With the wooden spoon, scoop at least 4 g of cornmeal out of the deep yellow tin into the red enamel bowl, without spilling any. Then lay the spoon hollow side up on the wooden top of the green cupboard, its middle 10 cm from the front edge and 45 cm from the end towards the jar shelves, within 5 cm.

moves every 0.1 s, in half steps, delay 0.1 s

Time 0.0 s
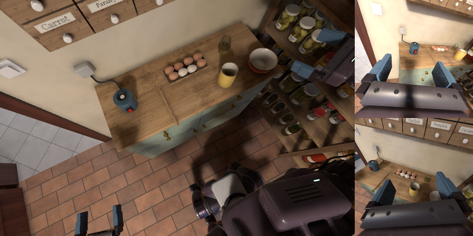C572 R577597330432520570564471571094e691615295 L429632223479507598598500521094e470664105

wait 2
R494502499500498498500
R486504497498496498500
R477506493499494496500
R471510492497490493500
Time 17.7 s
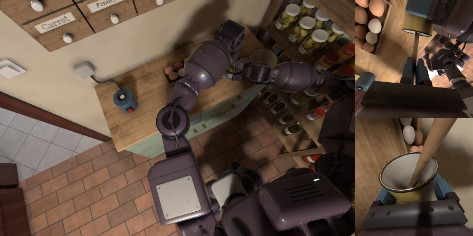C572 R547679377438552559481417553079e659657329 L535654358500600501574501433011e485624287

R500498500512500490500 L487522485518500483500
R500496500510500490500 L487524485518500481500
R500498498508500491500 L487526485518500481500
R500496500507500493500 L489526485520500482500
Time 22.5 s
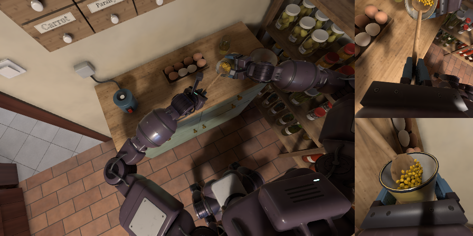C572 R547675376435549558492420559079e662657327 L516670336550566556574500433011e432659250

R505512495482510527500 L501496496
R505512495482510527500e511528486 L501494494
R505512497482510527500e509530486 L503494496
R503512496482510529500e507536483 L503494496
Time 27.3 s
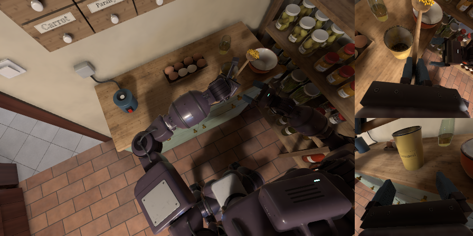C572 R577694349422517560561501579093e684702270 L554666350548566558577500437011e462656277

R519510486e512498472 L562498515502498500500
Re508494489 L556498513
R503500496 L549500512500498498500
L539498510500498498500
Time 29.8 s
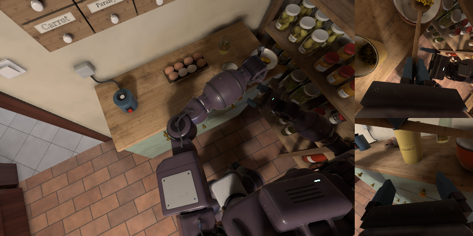C572 R581695346422516560561500579093e685702266 L577670355539589525582479447011e494647289

L505484507470488486500
L503490505473488482500
L504496503476486479500
L502500502478484477500
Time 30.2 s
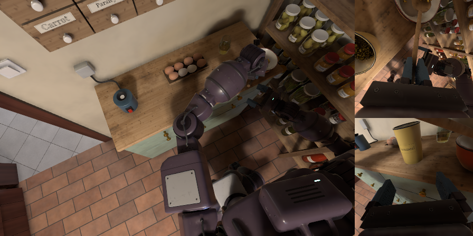C572 R581695346422516560561500579093e685702266 L578667356548587510582460460011e498647290

L502500502478484475500
L502500500478484475500
L500500500478484475500
L500502500478484475500
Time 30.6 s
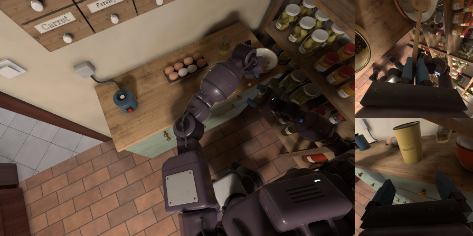C572 R581695346422517560561500579093e685702266 L578667357559580504578443474011e498651289

L502500500478484475500
L502500500480484476500
L502500500484488480500
L500502500489492485500
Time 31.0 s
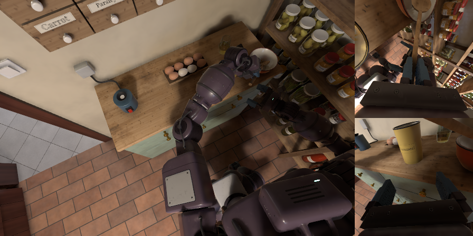C572 R581695346422517560561500579093e685702267 L579667357572569500569428493011e496657288

L500500500494494491500
L500500500497496495500
hold
hold
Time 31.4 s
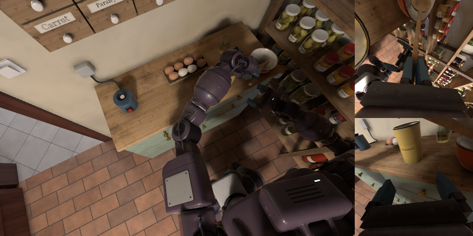C572 R581695346422516560561500579093e685702267 L578667357577563500563423500011e495660287

hold
L498494500502502502500
L493486496505502503500
R500500500 L485474495511502506500
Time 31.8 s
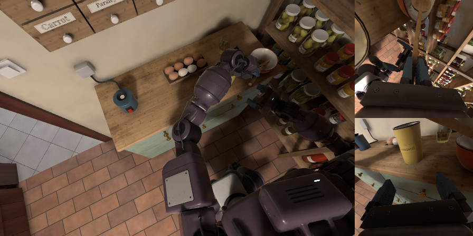C572 R581695346422516560561500579093e685702267 L578665357576564500564424499011e495659287

L477466491516502509500
L469454490522504515500
L462450488527506518500
L448454485529508518500
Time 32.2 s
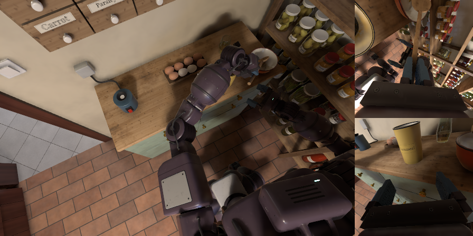C572 R581695346422516560561500579093e685702266 L573658355571570507570430489011e490656287

L436468485529508520500
L423486487529506520500
L415500487528506522500
L405514485528506522500
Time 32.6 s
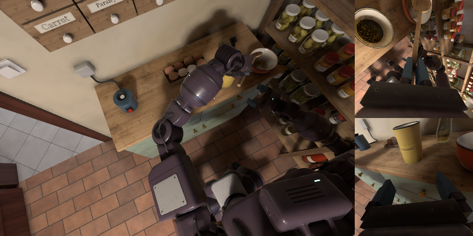C572 R581695346422516560561500579093e685702266 L560653352561577520578444472011e477650285

L399520486528504522500
L397524485528504522500e418516459
L397524485526506524500
L398528488526506524500
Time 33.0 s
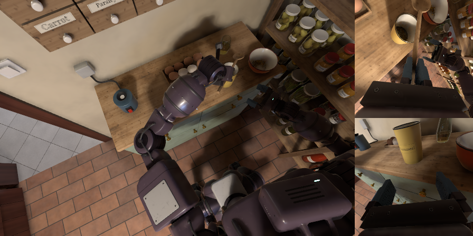C572 R581695346422517560561500579093e686702267 L537658348548580535585467459011e456653275

L400530490526504522500
L413542488525502519500
L431552490524502515500
L453568491522500513500
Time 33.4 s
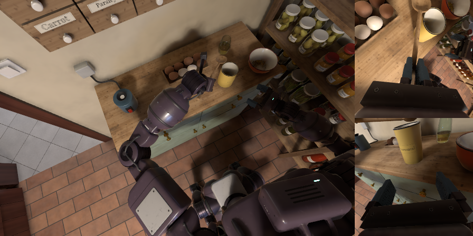C572 R581695346422516560561500579093e685702267 L520664346539579547587485453011e446655267

L469580490519498508500
L486592489515498505500
L498596489514498503500
L502588492512496500500
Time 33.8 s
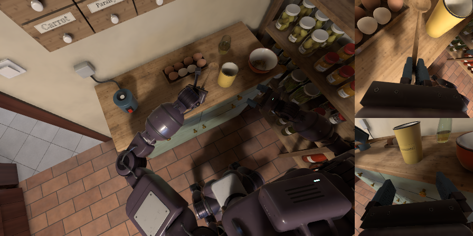C572 R581695346422517560561500579093e685702267 L514681345534575557588496453011e440665258

L504576493510496500500
R500500500 L501560496508498502500
L503548496
L500532498502500500500
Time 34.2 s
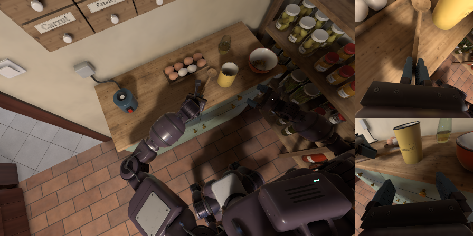C572 R581695346422517560561500579093e685702267 L515697344532571563589500455011e440677252

L500520500
L500510500
L500506500
hold
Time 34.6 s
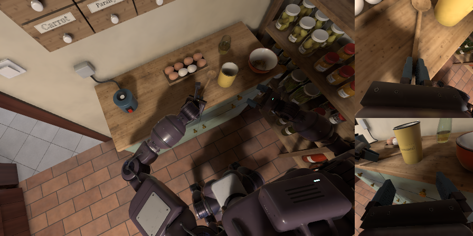C572 R581695346422516560561500579093e685702267 L515700343532570564589500455011e441679251

L500504500
hold
hold
L500504500498500500521
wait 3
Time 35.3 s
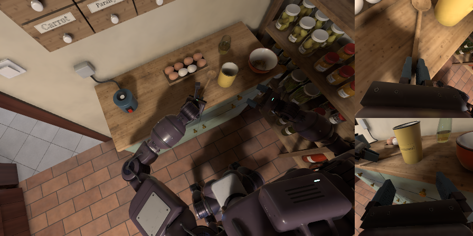C572 R581695346422517560561500579093e685702267 L515700344532570564589500455020e441679251

hold
hold
L503502496500500500504
L501498494
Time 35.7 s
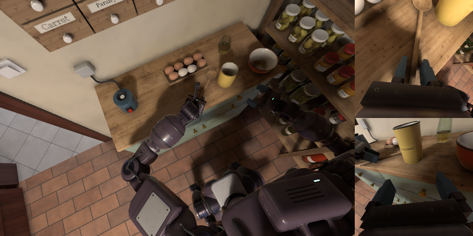C572 R580695346422517560561500579093e685702267 L514700344532570564589500455035e440679251

L498490489500500502511
L493480482
L487466475500500500516
L482456468
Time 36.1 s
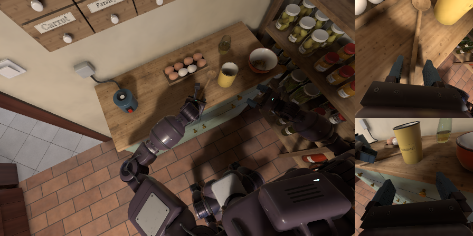C572 R581695346422516560561500579093e685702267 L514697341532570564589501455053e439678250

L479444463498500500519
L480434459
L482434460500502500514e467458481
L483442464e471460482
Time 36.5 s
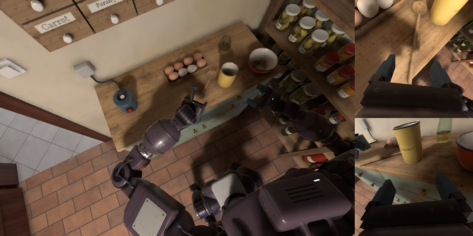C572 R581695346422516560561500579093e685702267 L510685333532571563589500455086e433673246

L485454474500500500503
L491468484
L496484491
L499494496
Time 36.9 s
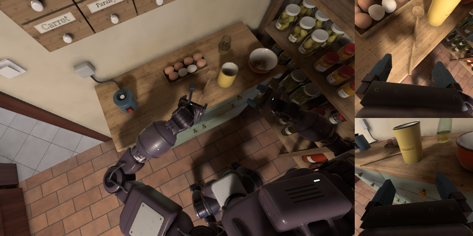C572 R581695346422516560561500579093e685702267 L507677328532570564589500455094e429666243

hold
L500500500
hold
hold
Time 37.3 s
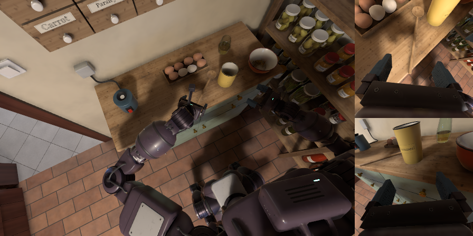C572 R581695346422516560561500579093e685702267 L507676328532570563589500455094e428666243

hold
hold
hold
hold
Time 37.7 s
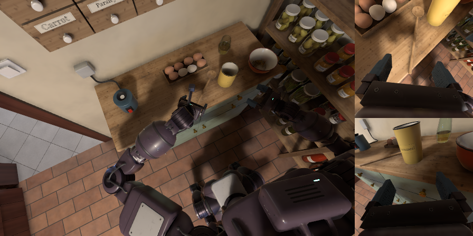C572 R581695346422516560561500579093e685702267 L507676328532570563589500455094e428666243

done
